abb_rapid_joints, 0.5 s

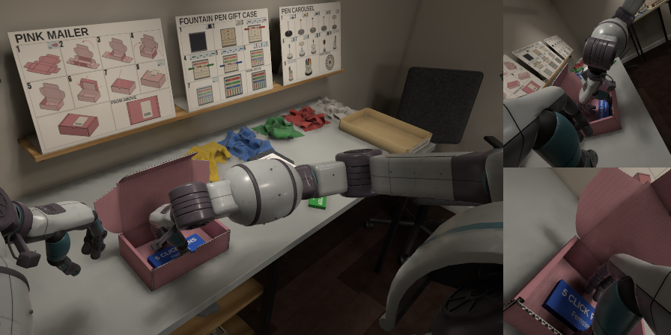R joints 83 17 -79 95 21 -97 69, 731 58 33, -1 -27 -96, 100 -5 0, 65, tips 22 15 153, 30 103 155, 6 99 155. L joints 59 54 -26 98 98 -76 -49, 691 304 179, 6 -16 -98, -29 94 -17, 24, tips 21 -36 153, 30 -80 154, 6 -81 154. Torso joints 476. Base. Camera 109 525 763, 55 -65 -52, -72 -69 10
T_ROB_R: MoveAbsJ [82.7,16.7,-79.4,94.7,21.1,-96.7,68.6], vmax, fine, tool0;
T_ROB_R: g_MoveTo 65.0;
T_ROB_R: Set_thumb [21.6,15.5,153.2];
T_ROB_R: Set_index [30.1,102.8,154.5];
T_ROB_R: Set_middle [6.0,98.9,154.7];
T_ROB_L: MoveAbsJ [59.0,53.9,-25.7,97.9,97.6,-75.9,-49.4], vmax, fine, tool0;
T_ROB_L: g_MoveTo 24.1;
T_ROB_L: Set_thumb [21.2,-35.8,153.0];
T_ROB_L: Set_index [29.9,-79.9,154.1];
T_ROB_L: Set_middle [5.8,-80.7,154.4];
Set_torso [476.2];
Set_base [0.0,0.0,0.0];

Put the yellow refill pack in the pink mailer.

T_ROB_R: MoveAbsJ [87.7,21.7,-76.0,103.7,27.2,-99.8,62.5], vmax, fine, tool0;
T_ROB_R: g_MoveTo 42.1;
T_ROB_R: Set_thumb [21.7,27.2,153.2];
T_ROB_R: Set_index [30.1,88.5,154.6];
T_ROB_R: Set_middle [6.1,87.8,154.7];
T_ROB_L: MoveAbsJ [59.2,53.9,-25.7,98.1,97.5,-76.0,-49.1], vmax, fine, tool0;
T_ROB_L: g_MoveTo 24.2;
T_ROB_L: Set_thumb [21.2,-35.9,153.0];
T_ROB_L: Set_middle [5.6,-81.2,155.1];
Set_base [0.0,0.1,0.0];
